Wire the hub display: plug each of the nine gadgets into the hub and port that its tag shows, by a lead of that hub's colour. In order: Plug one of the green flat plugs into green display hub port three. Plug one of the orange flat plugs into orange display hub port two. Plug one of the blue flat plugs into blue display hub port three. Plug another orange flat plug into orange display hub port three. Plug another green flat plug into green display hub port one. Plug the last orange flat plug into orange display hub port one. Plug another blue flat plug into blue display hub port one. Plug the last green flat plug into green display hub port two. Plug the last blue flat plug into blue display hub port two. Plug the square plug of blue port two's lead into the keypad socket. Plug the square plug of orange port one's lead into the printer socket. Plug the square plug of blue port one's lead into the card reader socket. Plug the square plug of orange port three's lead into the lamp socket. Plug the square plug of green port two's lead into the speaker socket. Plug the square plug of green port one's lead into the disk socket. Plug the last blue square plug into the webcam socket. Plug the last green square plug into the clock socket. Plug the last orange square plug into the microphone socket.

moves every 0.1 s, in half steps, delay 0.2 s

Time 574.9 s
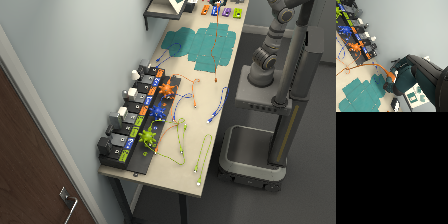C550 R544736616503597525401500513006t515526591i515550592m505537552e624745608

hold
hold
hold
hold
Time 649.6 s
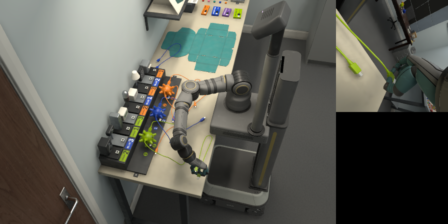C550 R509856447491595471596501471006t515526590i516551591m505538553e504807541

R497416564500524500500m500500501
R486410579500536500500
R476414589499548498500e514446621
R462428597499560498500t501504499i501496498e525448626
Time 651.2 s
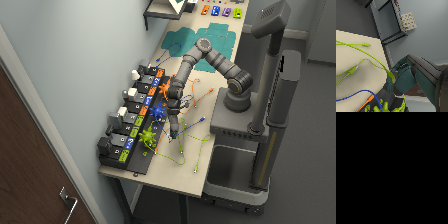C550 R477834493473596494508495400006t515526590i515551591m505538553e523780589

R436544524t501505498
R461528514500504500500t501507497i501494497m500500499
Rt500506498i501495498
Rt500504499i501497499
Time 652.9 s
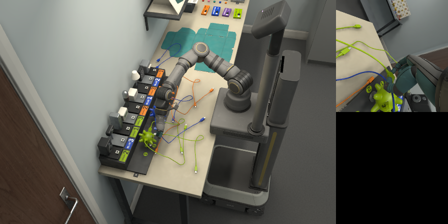C550 R461840498474596494495492400006t515526591i515551592m505537554e519785589

R483520510
R499538506
R510546500
R513540498
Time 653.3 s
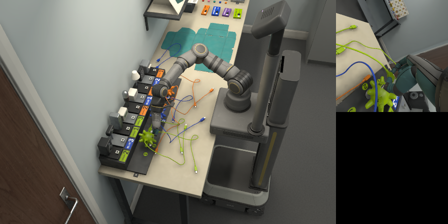C550 R457837499478597494494492401006t515526591i515551592m505537554e518787588

R513532498
hold
Re500506503
R503502500
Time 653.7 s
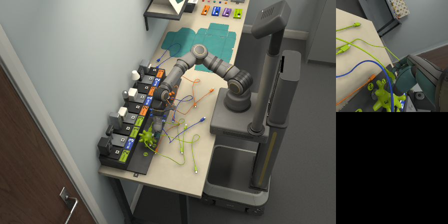C550 R459844499478597494494492401006t515526591i515551592m505537554e518788588

hold
hold
hold
R497504502505496496500
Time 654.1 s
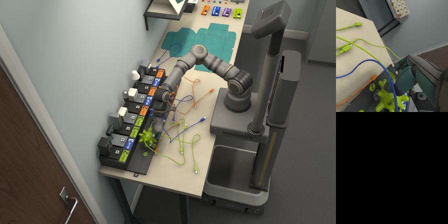C550 R459845499478597494494492401006t515526591i515551592m505537554e518789589

R492508503511494495500
R491512504511494495500
R491510504
R492508503
hold
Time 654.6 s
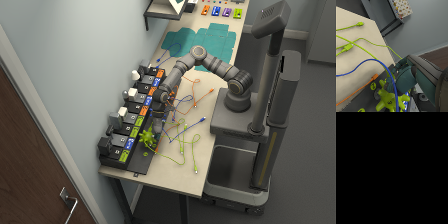C550 R459846499480598497496496400006t515526591i515551592m505537554e516789587

R498504504
R498502504499500498500
R499502506499508491500
R499500506496516481500
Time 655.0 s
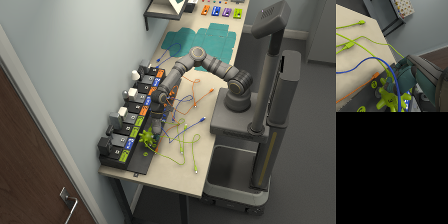C550 R458847500480598498497497400006t515526591i515551592m505537554e515790586

R498498504493520470500
R497496502490522465500
R495494504489522461500
R495492504489520458500
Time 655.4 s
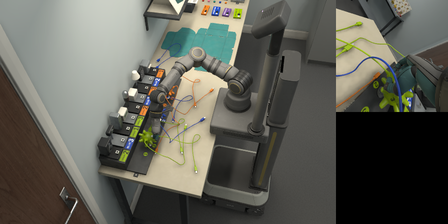C550 R458847500488599497490496401006t514526591i515551592m505537554e515791585

R495492504491518460500
R494494502490514463500i501495498
R494494502490512465500t501505498e485532486
R494494502490510465500t501506497i501494497m500500499
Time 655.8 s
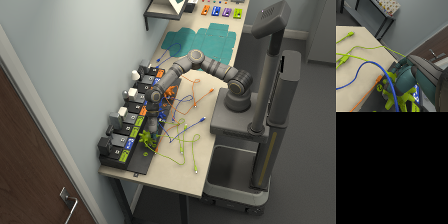C550 R458847500509599492478494403006t514526591i515551592m505537554e513794584

R494494502491510467500i501493497
R494496502492512469500t501505498
R494496502496508471500t501506498
R494496502502506472500t502507497i502492496
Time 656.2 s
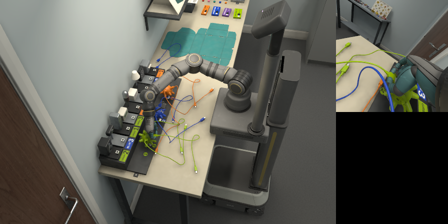C550 R457846500527595485471494404005t514526590i515551592m505537554e511798581

R493496500506502474500t502508497i502491496
R493496500505500476500m500500499
R493498500503500480500
R494498502499502486500
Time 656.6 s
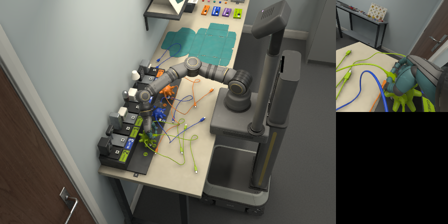C550 R457845500541590483467498406005t515527590i516551592m505537553e509800577

R494498502496500495500
R494498502494496502500
R494496502495492506500
R497496502496492508500
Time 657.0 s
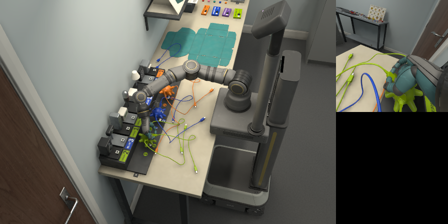C550 R456844499549586484466501406005t516526591i516551592m505537552e507801573

R497496502497494507500
R498498501
Rt499507497i500493496
Rt499504498i500495497
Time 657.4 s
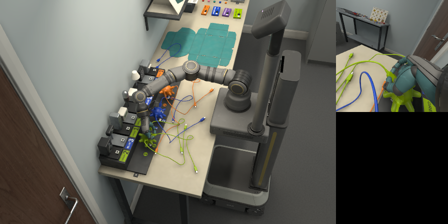C550 R456844500546587484470498405005t516526591i516550592m505537552e507802573

Rt499505498
Rt500506498i501494497
Rt500507497i501493496
Rt500508497
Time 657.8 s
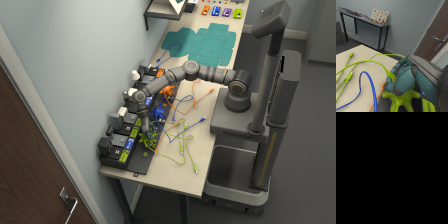C550 R456844499546587484471498404006t516526591i515550592m505537552e507802572

R500500503498498501500t500511495i502490494m500500501
R500502503498496501500t502519490i504483489
R500502503496492501500t503526483i506477482
R496504505494490502500
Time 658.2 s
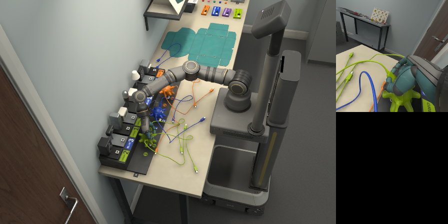C550 R456844499546587484471497404005t516526591i515550592m505537553e507802572

R495506506492486503500t503526482i506476481
R493510507492484503500m500500499
R491510509492484503500
R490512510494486502500
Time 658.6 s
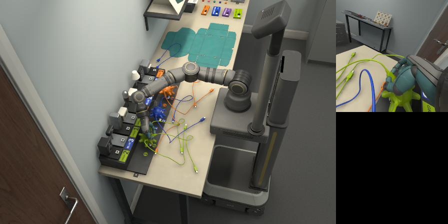C550 R455844500545588484477494403005t517527591i515550592m505537553e506803571

R490512510496490501500
hold
R490510507
hold
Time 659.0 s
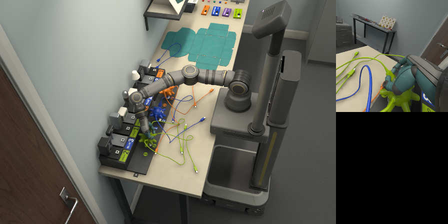C550 R455845500546588484484490402004t519527591i515551592m505537552e505805568

hold
hold
hold
R496504505502506499500t497522485i505478483
R500502503504510499500t496518489i504481487m500501500
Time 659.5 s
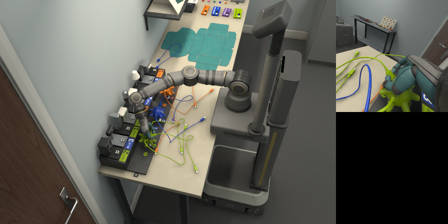C550 R455845500546588484485490402004t519527591i515551592m505537552e505806566

R503498500506514498500t495514492i503485490m500501499
R504498499506512498500t495510494i503487492
R504498499t495509495i502489493
R504500499503506498500t498506497i502492496
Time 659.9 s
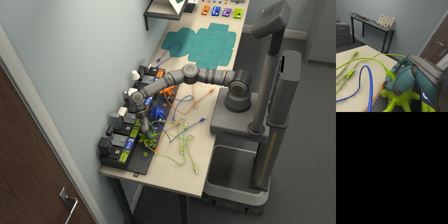C550 R455845500545588484480492402005t517527591i515551592m505538552e506805569

R503498500t500503499i500497499
R503498500t502500500i500501500
R503498500500500500500t502499500i500502500
R503498500t501499500i500502500
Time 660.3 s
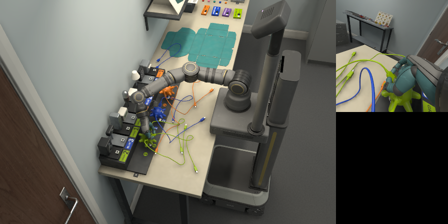C550 R455845500546588484477494403006t516526591i515550592m505538552e506803571

Rt500498500i500503500
Rt500496500i500504500
Rt500496500
Rt499498500m500499503
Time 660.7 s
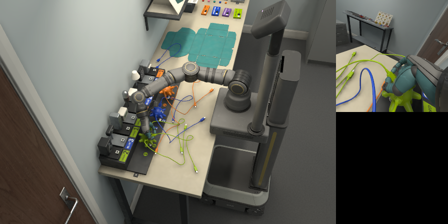C550 R456845500546588484477494403010t517524591i515554592m505538552e506803571

Rt498501500m500498506
Ri499500500m500499505
R503498500501500502500m500500505
R507492500505502514500m500500505
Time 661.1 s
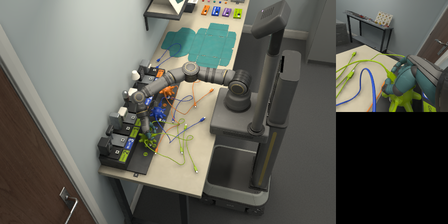C550 R456845500546588484477494403012t516522591i515556592m505537556e506803571

R513488501507504527500m500500505
R517484500510506537500e526460556
R518484501511506539500
R516488501510504530500
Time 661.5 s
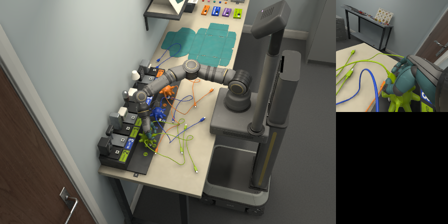C550 R456844500538591486476495403012t515523591i514556592m505537562e507801574

hold
hold
Rt500503500i501497500
Rt500505500i501494500
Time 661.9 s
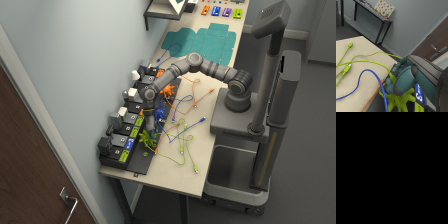C550 R458843500523597490475496403012t515523591i514556592m505537562e511795580

hold
Ri500494500
Ri500494500
Rt500501500i501494500
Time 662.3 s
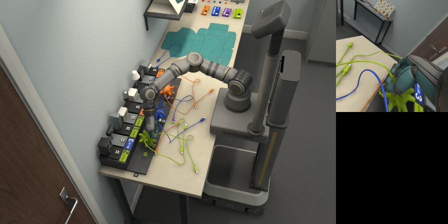C550 R458843500523597490475496403005t515527591i515551592m505537562e511795581

Rt500502499i501496499
Rt499504499i500500499
Rt500504500
Rt500504500
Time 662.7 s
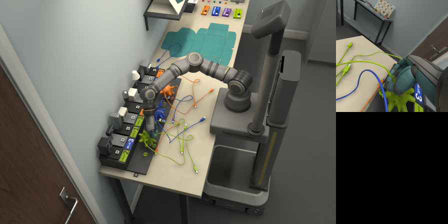C550 R458843500523597490475496403000t515529591i516546592m505537562e511795581

Rt500501499i500496498
Rt501506496i502491495m500500498
Rt501511492i503486491m500500497
Rt502514491i503486490
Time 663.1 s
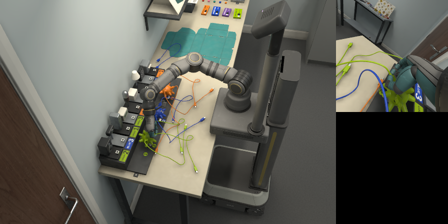C550 R458843500523597490475496403000t515531590i515547592m505537562e511795581

Rt501512493i502487492m500500497
R498500501500502497500t501508496i502491495
R497500502502504496500t501506497i501493496m500500497
R496500501503504493500
R493502500503506493500m500500497
R491502501503504493500t501508496i501492495
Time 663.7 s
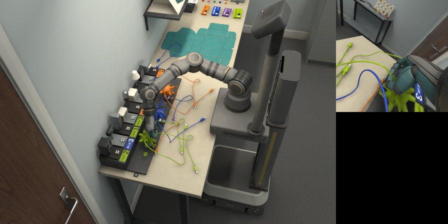C550 R458843500524597490474497403000t515531590i517545592m506537558e511795580

R492502503504504495500t501509495i502491494m500500498
R491504504t501511494i502490493m500500498
R491506504t501512494i502488493m500501498
R489508505t501513493i503487492
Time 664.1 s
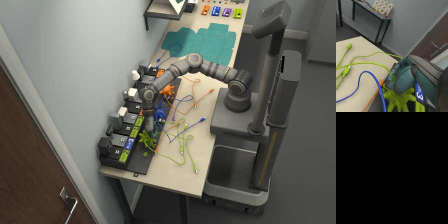C550 R458842499527596491472499404000t515531590i516545591m506537555e510795578

R488510507500502500500t501514492i502487491
hold
R484512509
R484512509
